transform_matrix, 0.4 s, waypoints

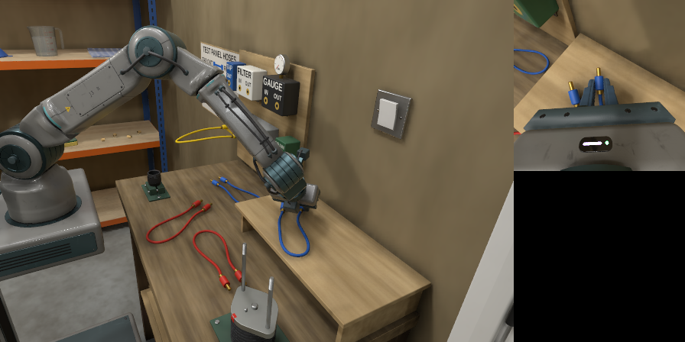R 649 -281 109, 59 36 -72, 57 -82 6, 15. Camera 127 -888 582, 47 77 -43, 86 -51 5
matrix: 0.568 0.574 0.590 0.649 0.453 -0.816 0.358 -0.281 0.687 0.063 -0.724 0.109; gripper: 0.015

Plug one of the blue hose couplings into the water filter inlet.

matrix: 0.594 0.550 0.587 0.641 0.439 -0.833 0.336 -0.261 0.674 0.058 -0.736 0.154; gripper: 0.000
